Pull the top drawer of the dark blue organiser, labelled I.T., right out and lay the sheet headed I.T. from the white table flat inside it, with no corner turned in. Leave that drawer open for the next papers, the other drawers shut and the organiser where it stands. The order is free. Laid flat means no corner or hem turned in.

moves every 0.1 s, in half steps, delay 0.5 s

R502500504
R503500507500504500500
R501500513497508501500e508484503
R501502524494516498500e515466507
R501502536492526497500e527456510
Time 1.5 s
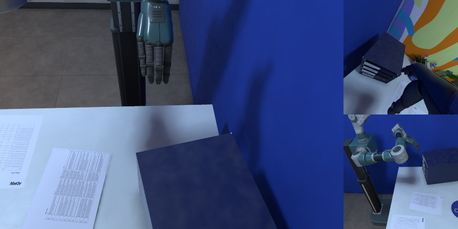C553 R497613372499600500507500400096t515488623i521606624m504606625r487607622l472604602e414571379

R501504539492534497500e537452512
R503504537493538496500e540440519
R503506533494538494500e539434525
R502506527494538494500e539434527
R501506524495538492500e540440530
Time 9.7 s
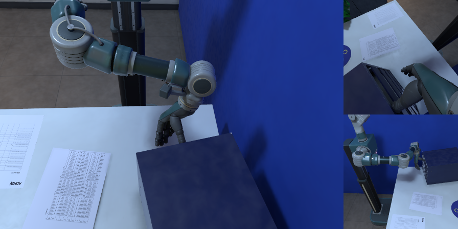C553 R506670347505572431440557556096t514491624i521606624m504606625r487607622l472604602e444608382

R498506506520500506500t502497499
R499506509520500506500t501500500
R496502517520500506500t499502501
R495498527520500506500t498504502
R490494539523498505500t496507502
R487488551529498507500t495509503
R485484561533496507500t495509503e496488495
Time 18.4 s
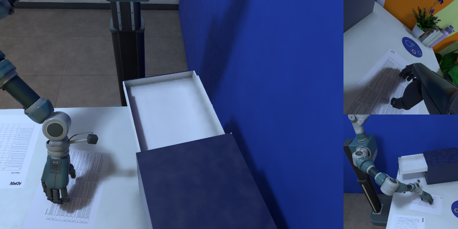C553 R427715333500600500494500400064t515508625i521586626m504586625r488587622l472589609e378609393

hold
R500506504m500502501
hold
hold
hold
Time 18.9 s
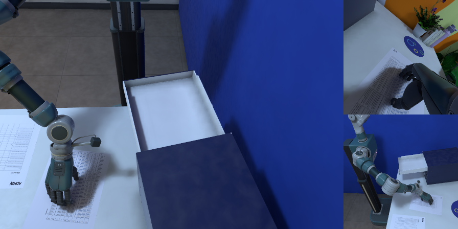C553 R428718333500600500493500400064t515508625i521586625m504586625r488587622l472589609e380612392

Rt500503500i500497500m500498501r500497500l500496500
Rt500505500i500495500m500495501r500495500l500494500
R501504506r500495500l500495500
Rt500505500i500495500m500495500r500495500l500496500
Rt500504500i500496500m500496500r500496500
R498506506500502500500t500504500
R500506504t500502500m500499500r500496500l500497500
Rt500507500i500497500m500499500r500495500l500495500
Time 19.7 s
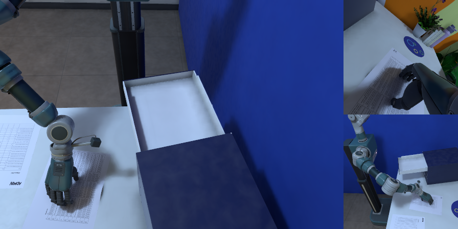C553 R428718332500600499493499400063t515507624i521585625m504585625r488586622l473586609e380612392

Rt501511499i500494499m500497500r500495500l500495500
R500504504
Rt501510499i500495500m500496500r500497500l500497500
R500504504502500501500t500505500m500497500r500496500l500496500
Rt500501500m500497500r500496500l500496500
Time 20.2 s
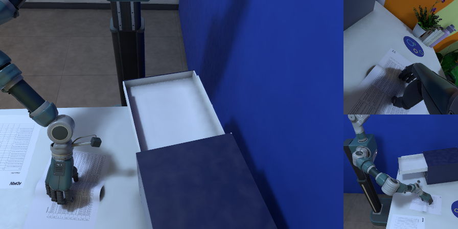C553 R428718333500600499493499400052t515512624i521578626m504580625r488578622l473580609e380612392

Ri500498500m500497500r500496500l500496500
R501506506r500496500l500497500
hold
Rt499499500l500498500
hold
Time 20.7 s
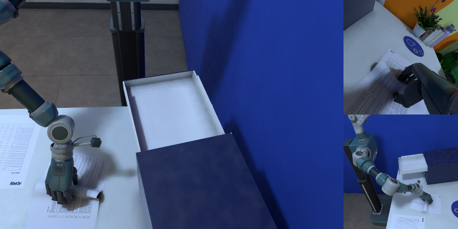C553 R428718333500600499493499400037t516522624i521573625m504576625r488573622l472575609e380612392

hold
hold
hold
Rt500503500i500498500m500499500
Rt500508499i500496499m500497500
Rt500508499i500495499
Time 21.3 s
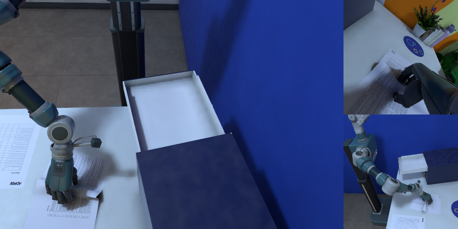C553 R428718332500600500493500400035t515521624i521571625m504572625r488568622l472568609e380612392

R500506504t500508499m500497500r500498500l500499500
Rt500505499i500496500m500498500r500497500l500498500
R501506506500500500500t500504499m500498500l500497500
Rt500504500i500497500m500498500r500497500
Rm500498500l500498500
Rt500503500i500497500m500498500r500497500l500498500
Rt500504499i500497500m500498500r500497500l500497500
R500506504i500497500m500498500r500497500
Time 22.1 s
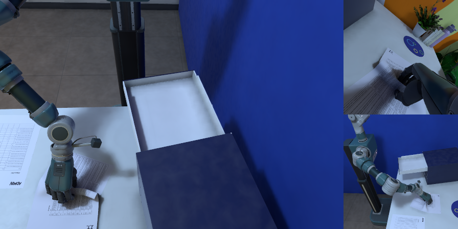C553 R428718332499600500493500400022t516530623i521565624m504568624r488566621l472567609e380612392

Rt500504499m500498500r500497500l500498500
Ri500497499m500498500
Rt500504499l501498500
Rm500499500r500499501
Ri500498500m500499500r500499501
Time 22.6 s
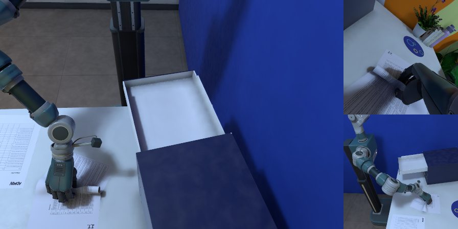C553 R428718332499600499493499400016t516533623i521562624m504565624r488562621l472564609e380612392

Rt500504499
hold
Rt500505499m500499500r500499500l500499500
R500500507i500498499
R500494507m500499500
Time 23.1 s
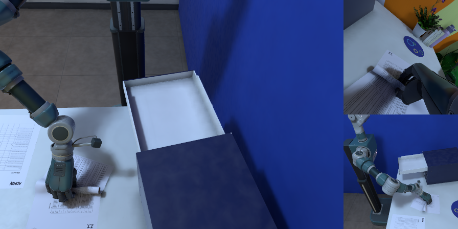C553 R428718332499600499493499400012t516534622i521560624m504562624r488559621l473561609e380612392

R500478504500500500500l500499500
R501458503i500498500m500499500r500499500
R502436501500498500500
R505420503t500501500
R506404502502498501500t500502500m500499500r500499500l500499500
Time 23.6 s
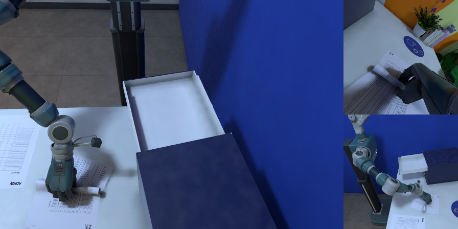C553 R428718333499600499493499400009t516536622i521559624m504561624r488558621l473560609e380612392

R510394506502496504500i500499500
R512388508504496505500m500499500r500499500l500499500e481422504
R511388512506496506500i500499500r500498500l500499500e485424505
R512388515505496508500t500498501l500499500
R513388520506496509500t500497502i500501501m500500501l500499500
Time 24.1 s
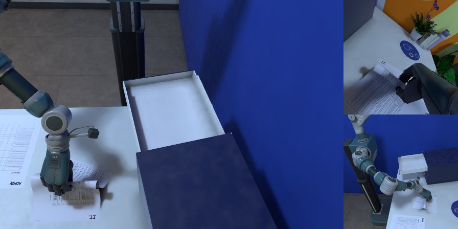C553 R428704333500600500494500400005t516539622i521556624m504560624r488557621l473559609e375605393

R514390526508496510500t500496502l500499500
R518392528508496510500r500499500l500499500e498432511
R522394533508496510500i500499500m500499500r500498500l500498500e504436509
R527396536508496510500e505438510
R532398539507494507500t499497500i500505500m500502500r500508500l500505500e511442509
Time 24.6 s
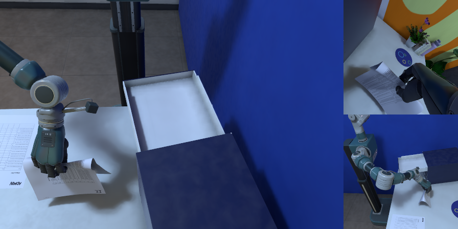C553 R430676335494600503497502400003t516539622i521555624m504559624r488555621l473557609e370587394

R537402542507494507500r500506500
R535422539506496506500r500507500l500506500
R521460523l500505500
R507490507l500503500
hold
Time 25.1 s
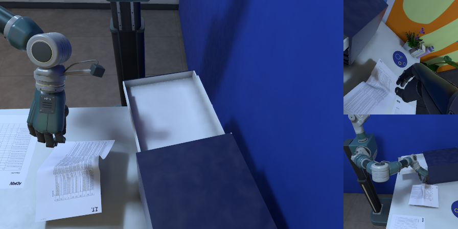C553 R435648343486599509499509400006t516536624i521556625m504558625r488553621l472555609e370570397

hold
hold
hold
R502500504t500498500i500501500m500502500r500502500l500502500
R501512503499500497500t500492500i500507500m500508500r500508500l500507500
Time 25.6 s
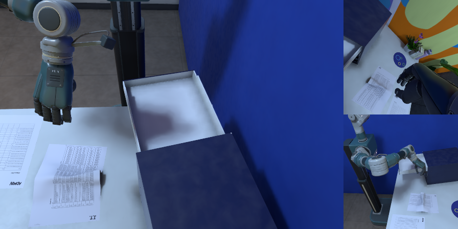C553 R440636348483598511501512401013t515533624i521561625m504561625r487561621l472563609e373561398

R499528502498498496500t500487500i500512500m500513500r500511500l500511500
R491556499499498494500t500484500i500516500m500516500r500512500l500515500
R486580496500496493500t500482500i500517500m500517500r500513501l500518500
R482596491500498493500i500512500m500512500r500514500l501511500
R480600487498498492500
R478600486497498493500l500502500e490550496
R476598482497498493500
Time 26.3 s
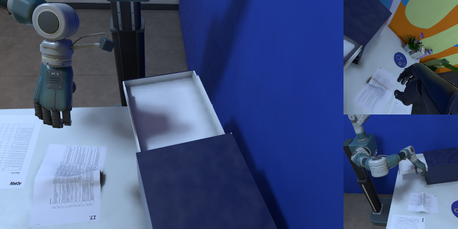C553 R440638348485598511502511401027t515526624i521568625m504568625r487568621l472570609e372563398

R475596479495498492500
R473596478494498491500
R476598482490500494500
R480598487488502492500
R486598496490502494500
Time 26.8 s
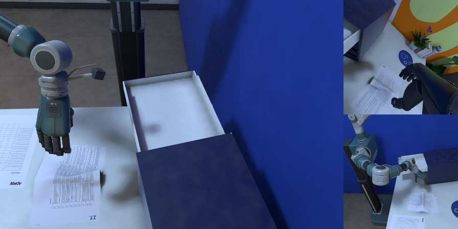C553 R435662345491599510505511401062t515508624i521585625m504585625r487586621l473587610e368576397

R488594504492502495500
R493582507494500498500
R495566508496500500500
R497544505497500498500e502540508
R497528505e498532511
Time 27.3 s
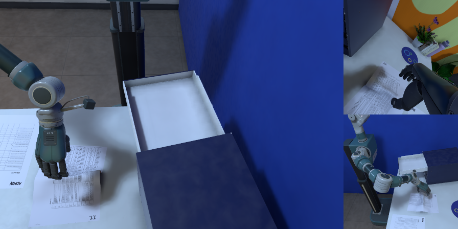C553 R429688340497600505507505400062t515508624i521585625m504585625r487586621l472588610e367591397

R498512503e497518508
hold
hold
hold
R502506501
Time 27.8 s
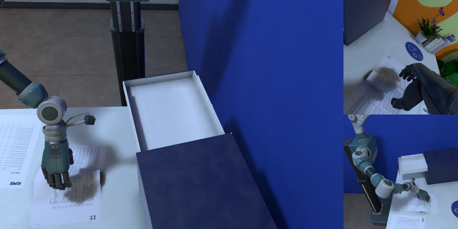C553 R426707341500600500507500400062t515508624i521585625m504585625r487586621l472588610e368605398

R502520501
R502530501
R502534501
R502532501
R502526501
R502518501
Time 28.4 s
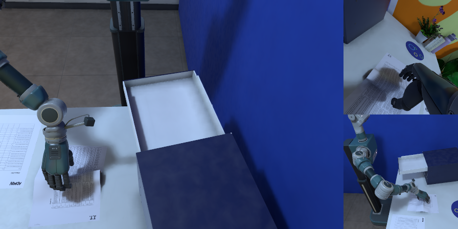C553 R426709342500600500507500400062t515508624i521585625m504585625r487586621l472588610e368608399

R502510501
R501506503
R501506503
Rt501501501m500501501
Rm500502501
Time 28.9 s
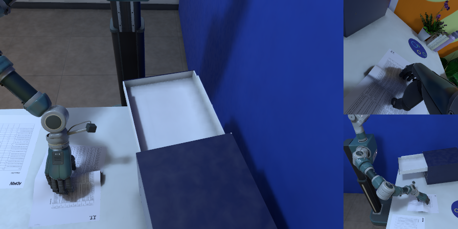C553 R426718341500600500507500400062t515508624i521585625m504585625r487586621l472588610e371613399

hold
hold
hold
Rt501504500i500494501m500495501r500495500l500496500
R500504504t500504500l500492500
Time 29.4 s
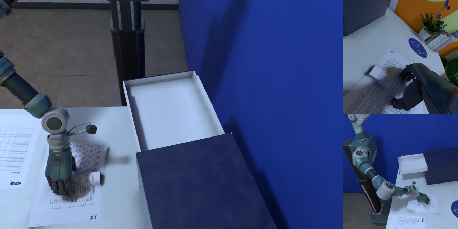C553 R426718341500600500507500400062t515507624i521585625m504584625r487586621l472588610e371614399

Ri500495500m500495500r500495500l500497499
R501504506t500504500i500497500m500495500r500495500l500498499
Rt500504500l500498500
Rt500504500
Rt500505500i500499500
hold
Rt501505500
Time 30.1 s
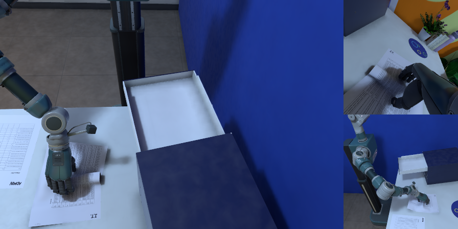C553 R426718341500600500507500400055t515509625i521579626m504581625r487581621l472582609e371614399

R501506503501500503500i500497500r500496500l500496500
R501504503t501508499i500495499m500497499r500494500l500494500
Rt501511499i500494499m500496499r500494500l500494500
Rt501510499i500495499m500496500r500496500l500496500
R501504503500500500500t500506500m500497500r500497500l500497500
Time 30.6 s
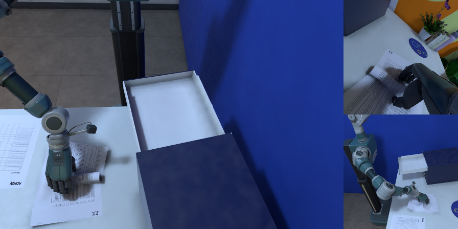C553 R426718341500600500507500400051t514512624i521577626m504578625r487578621l472580609e371614399

Rt500503500m500497500r500497500l500497500
Rt500501500r500496500l500497500
R501504503500500500500l500497500
Rt500500501
Ri500500501r500498500
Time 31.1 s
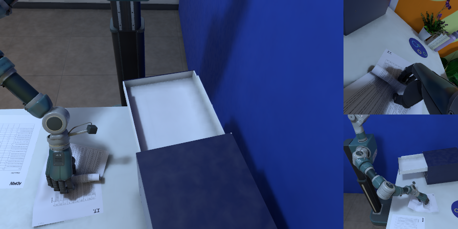C553 R426718341499600501507501400037t516520624i521571625m504575625r487571621l472573609e372614398

Rt500499500m500500501
Rt500500499i500499501m500499501r500498500l500498500
Rt500501500i500498500r500497500
R500502504t500499500i500502500m500502501r500501500l500502500
R500498504t500494501i500509500m500509501r500511500l500510501
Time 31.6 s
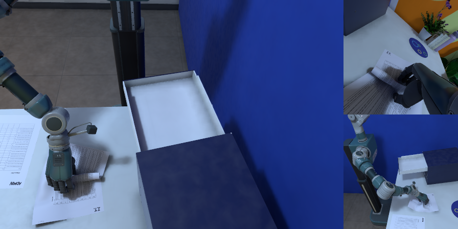C553 R426718341500600501507501400035t515520624i521570625m504572624r487568622l472569609e372613398

R498490503t500489500i500515500m500514500r500514500l500519500
R495484504t500489500i500513500m500513500r500513500l501515500
R491480504m500508500r500511499
R486480503t500497500m500503500l501504499
R483486501
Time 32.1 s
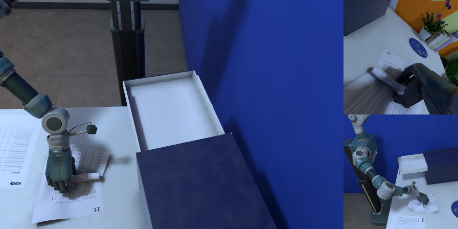C553 R426718341499600501507501400036t515520624i521570625m504571625r487567622l472569610e372613398

R486492500r500501500
R490496501
hold
hold
hold
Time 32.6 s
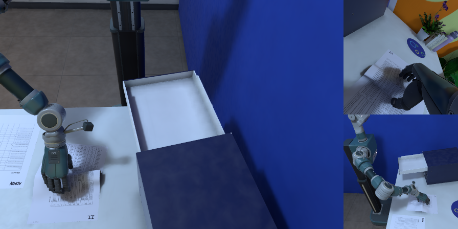C553 R424715341499600501507501400063t515508624i521585626m504586625r487585621l473586610e369611399

R502502501
R502508504
R501514506498500499500
R501516506
R500516504
R501512503m500499500
R502510501
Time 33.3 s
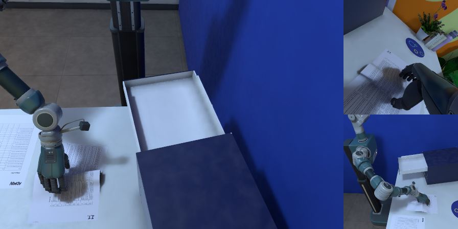C553 R422714341499600501507501400063t515508624i521585626m504586625r487586621l473588609e368610400

R502508501
R501508503
Rt500501500
R500506504500500500500m500501501
hold
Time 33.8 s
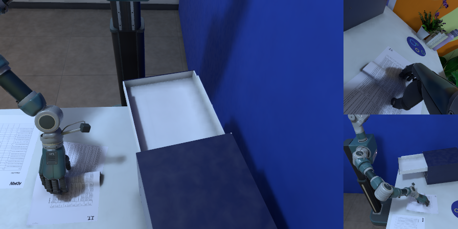C553 R421718342500600500507500400063t515508624i521585626m504586625r487586621l473588609e368613401

Rt500502500
hold
hold
R501504503t500505500i500496500m500496500r500495500l500495500
Rt500506500m500495500
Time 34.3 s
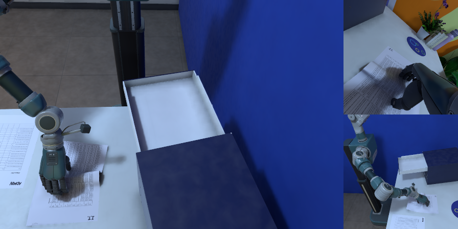C553 R421718341500600500507500400063t515507624i521585626m504585625r487586621l473588609e369613401

Ri500496500r500495500l500495500
Rt500505500i500495500m500495500r500495500l500496500
Rt500505500m500496500
R500506504t500505500
Rt500502500m501500500r500497500l500497500
R500504504t501507500i500497500m500499500r500495500l500495500
Rt501511499i500494499m500497500
Rt501511499r500497500
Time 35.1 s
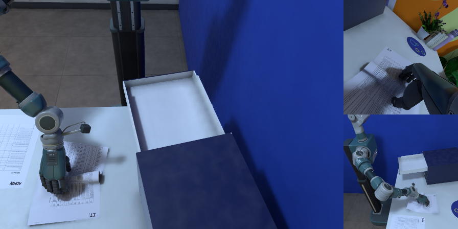C553 R422718341500600500507500400055t515511624i521580626m504581625r487580621l473582609e369613401

Rt500509499i500494499m500496500r500497500l500497500
Rt500504500r500496500l500496500
R500506504t500501500r500496500l500496500
Rt500499500m500497500r500497500l500497500
Rr500498500l500498500
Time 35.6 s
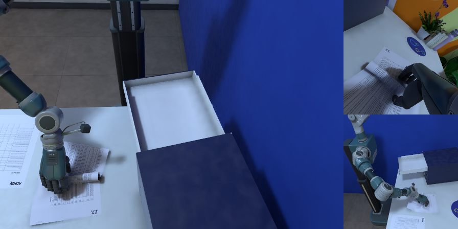C553 R422718341500600500507500400046t515516624i521576625m504578625r487574621l473576609e368613401

Rt499498501i500501501
hold
Rr500499500l500499500
Ri500499500l500498500
R500504504m500498500r500498500e493518515
